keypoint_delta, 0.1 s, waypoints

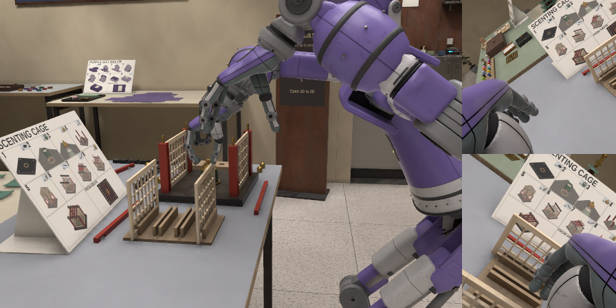R -70 292 1088, 0 100 0, -98 0 17, 25, tips 15 27 124, 24 67 125, 6 67 126, -10 41 65. L 15 155 798, 0 100 0, 99 0 -17, 96, tips 15 12 123, 21 -106 124, 4 -106 125, -13 -107 122. Base. Camera 481, -1 25 97, 100 2 0

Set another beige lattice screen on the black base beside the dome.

R500508501504500499496500501t500499500m500500500r500500500 L500501500 B500500500
